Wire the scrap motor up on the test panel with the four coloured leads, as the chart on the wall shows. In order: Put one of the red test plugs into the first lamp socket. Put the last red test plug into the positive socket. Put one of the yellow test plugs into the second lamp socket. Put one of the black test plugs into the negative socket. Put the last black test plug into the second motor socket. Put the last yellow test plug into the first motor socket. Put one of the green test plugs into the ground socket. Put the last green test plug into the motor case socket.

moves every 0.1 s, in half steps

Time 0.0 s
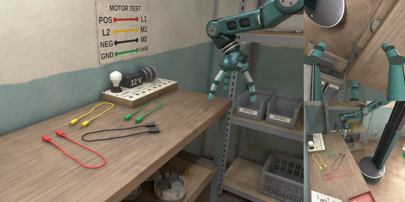C519 R572569471500600500420500560148t500416653i573542653m427542653e596487434

Rt500501500i499499500m501499500
Rt500505500i493496501m507496501
Rt500524506i477487506m523487506
Rt500534507i477487505m523487505
Rt500534505i477487503m523487503
Rt500538498i477487500m523487500
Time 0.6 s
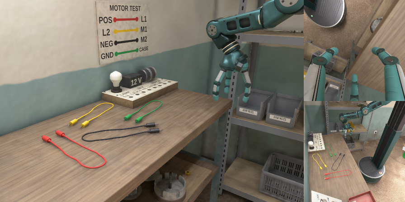C519 R572569471500600500420500560094t500448659i549528658m451528658e596487434

Rt500540490i477487498m523487498
Rt500540484i478487496m522487496
Rt500536479i483490495m517490495
Rt500531473
Rt500525476
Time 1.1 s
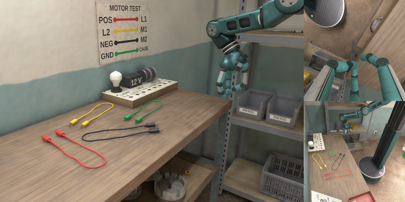C519 R572569471500600500420500560020t500508636i520512653m480512653e596487434

Rt500520479
Rt500514484
Rt500507486
R489498501504502501500
R475496503510504503500t500500494
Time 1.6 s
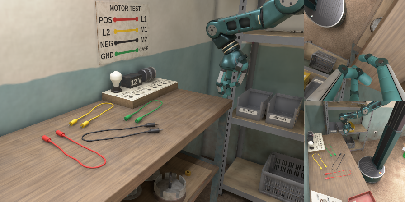C519 R571568471500600501420499560032t500529608i519511652m481511652e596487434

R449488500519506505500t500500495
R421478495526510506500
R409462482526514500500
R410450465519516492500
R421448454516518487500
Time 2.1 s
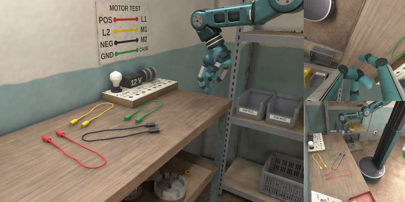C519 R552561468501598521426487566032t500529603i519511652m481511652e586484427

R435452450516522487500t500500501
R449458451519524490500
R455462453522526492500t500500501
R447464454521522499500t500500501
R430458453516512508500t500500502
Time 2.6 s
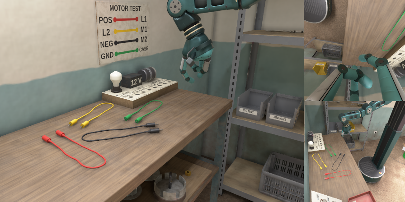C519 R539550457514593535439481577032t500529604i519511652m481511652e573475417

R424460457516510513500
R432466466521514515500
R449476474526518516500
R465484479527518517500
R474492491522510523500
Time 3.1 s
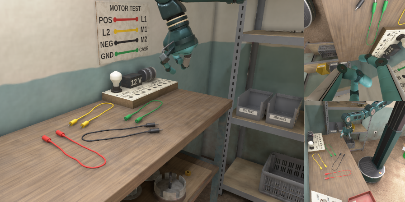C519 R521541447509584553455456578032t500529606i519511652m481511652e569476407

R480508502512496530500
R488512506506486531500
R495508503506482531500
R503498500506482531500
R511490496508482532500
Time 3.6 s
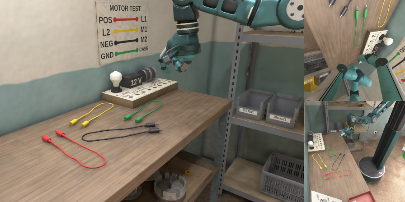C519 R518542448481579558463439570032t500529606i519511652m481511652e583496402

R509482492507488526500
R500478490505494519500
R495480493503498513500
hold
hold
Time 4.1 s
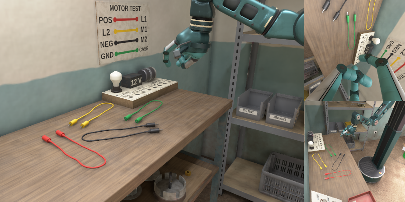C519 R518538446465572560469431565032t500529606i519511652m481511652e591504400

hold
hold
B503500502
B512500509
B525500519
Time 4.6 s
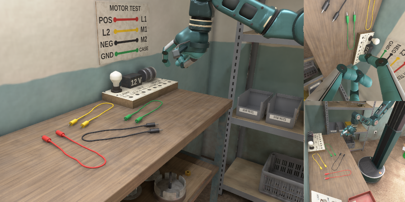C519 R516537446464572560469431565032t500529606i519511652m481511652e589504400

B538501528
R489508504 B548502535
B556502540
B561502543
R498500499 B564503546
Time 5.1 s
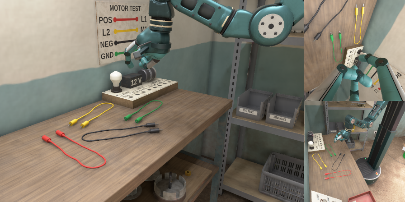C519 R485538441457572554460431561032t500529606i519511652m481511652e563504405

R500498497 B565503548
B564503546
B559502542
B552502538
B544502531
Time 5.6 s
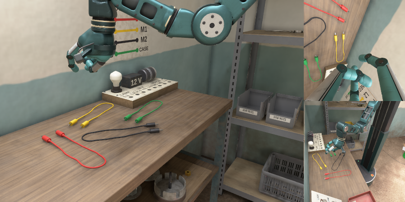C519 R450538430450572547451431554032t500529606i519511652m481511652e531504406

B533501524
B521501513
R509496502 B508500505
hold
R507496501
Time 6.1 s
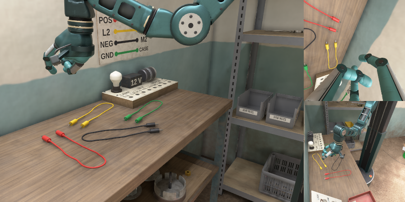C519 R436538424447572544448431551032t500529606i519511652m481511652e521504406

hold
hold
hold
hold
hold
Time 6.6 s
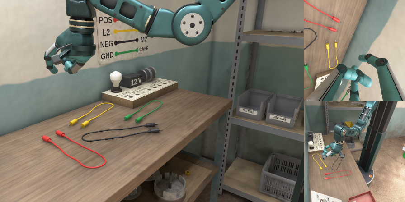C519 R436538424447572544448431551032t500529606i519511652m481511652e521504406

hold
hold
hold
R497510500e500510500
R500526500e500526500
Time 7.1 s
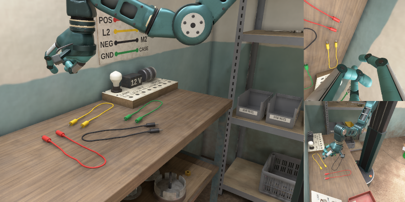C519 R437538424447572544448431551032t500529606i519511652m481511652e521505406

R500542500e500540500
R500550500e503546500
R500552500e503546500
R500548500e503544500
R500542500e500542500
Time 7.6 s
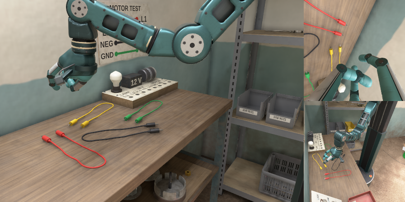C519 R437551424447572544448431551032t500529606i519511652m481511652e522516406

R500538500e500542500
R500528500e497540500
R500512500
R500502500
hold
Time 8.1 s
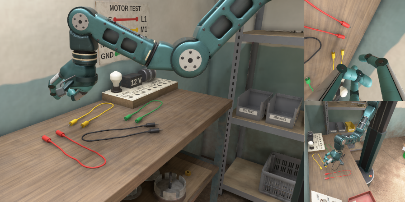C519 R437557424446572544448431551032t500529606i519511652m481511652e521523406

hold
hold
R496518492500498497500
R490538484499498494500
R485562475499496492500
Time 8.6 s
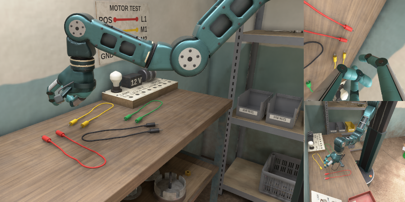C519 R435563422448574543446433550032t500529606i519511652m481511652e520523405

R483580471499494492500
R489576478498496493500
R495556491498498496500
R498528496
hold
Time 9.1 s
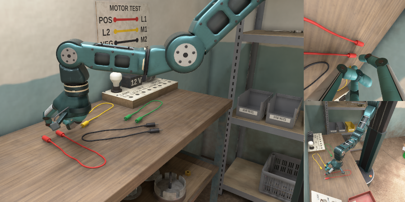C519 R433577418451576541441436549032t500529606i519511652m481511652e517520404

R500500500
hold
R502504501
R499514502500498497500
R499524502
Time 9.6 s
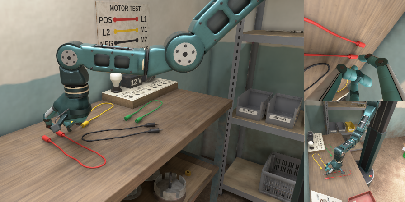C519 R433579418451577541441436549032t500529606i519511652m481511652e517520404

R499528502
R500526500
R500520500
R501514498
hold
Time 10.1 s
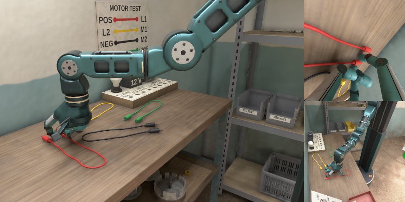C519 R433585418451577541440436549032t500529606i519511652m481511652e516519404

hold
hold
hold
Ri486492496m514492496
Ri481489489m519489489
Ri481489488m519489488
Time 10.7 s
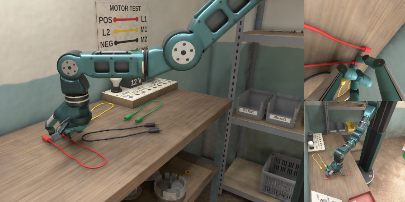C519 R433584418451577541440436549021t500529606i512507650m488507650e516519404

R502502501500500500500i481489487m518489487
Ri482489487m518489487
R500502500
hold
Rt500500498
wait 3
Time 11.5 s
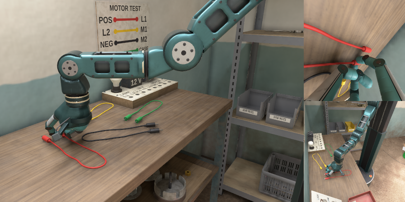C519 R433585418451577541441436549021t500529605i512507649m489507649e516519404

R503484503
R506466505499502502500
R510448513495512509500
R519442521490522512500
R527446524485528516500
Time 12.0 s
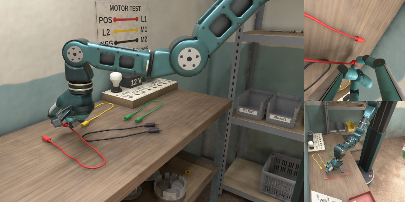C519 R436575421450576542448435556021t500529604i512507649m489507649e521523405

R528456525482528516500
R529464528482528516500
R529468528482528516500
R530472527480528515500
R530474530480526515500
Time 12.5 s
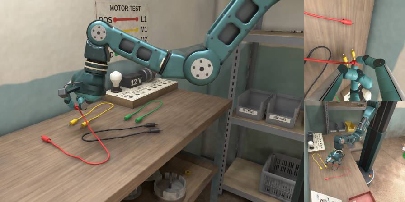C519 R444565428450576541474442577021t500529604i512507649m489507649e531530410

R530476530480526515500
R529478528480528515500
R529480528479528516500
R529482528479526516500
R530482530479526514500
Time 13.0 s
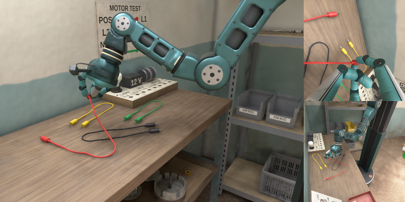C519 R451559435449577539503456590021t500529604i512507649m489507649e540534414

R530484530479526514500
R529484528477526515500
R529486528477526515500
R529486531479526514500
R530488530479526514500
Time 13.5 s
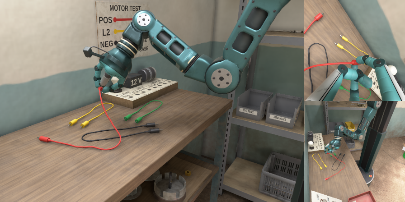C519 R459555443448578535530478593021t500529604i512507649m489507649e548537416

R530488530477526515500
R530488530477526515500
R529488531479526514500
R527490530477524512500
R527492530476524514500
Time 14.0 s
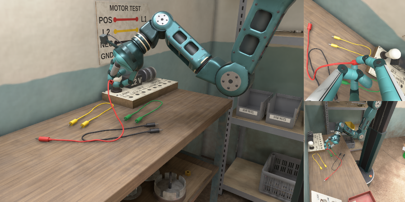C519 R467552451446578531552502585021t500529604i512507649m489507649e556539417

R529490531477526515500
R530492530477526515500
R530492530476524514500
R529494531476524514500
R529494531476524514500
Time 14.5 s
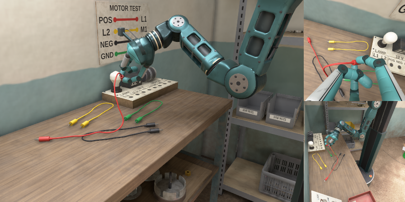C519 R474550458442577527567526570021t500529604i512507649m489507649e563541416

R529496531475524515500
R528496533476522517500
R526498531477522515500
R527500530476524514500
R526500531475522515500
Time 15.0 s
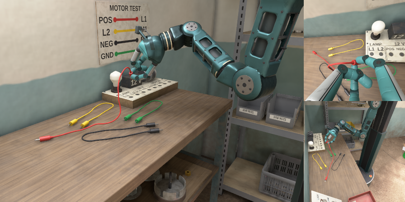C519 R481549466437574522574549546021t500529604i512507649m489507649e568542414

R526500531475522515500
R525502533475522515500
R523506532476522517500
R522508530475522518500
R519510531473520517500
